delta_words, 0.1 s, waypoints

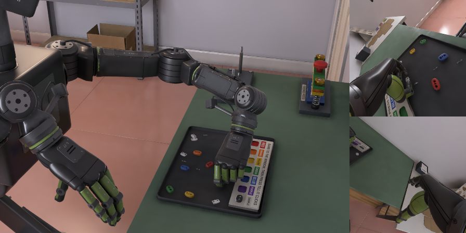R -153 578 657, 0 100 0, 94 0 -33, 96, tips 15 -12 123, 21 106 124, 4 106 125, -13 107 122, -28 104 102. L 131 786 973, 0 100 -3, 47 2 88, 6, tips 18 -32 107, 18 -60 109, 6 -45 62, -10 -42 56, -22 -42 51. Base. Camera 789, 0 52 86, 100 0 0

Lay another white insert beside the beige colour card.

R right 0 tipaway 0 L left 1 up 8 close 6t501496497i501505497m500500500r499500501l501500501 B500500500
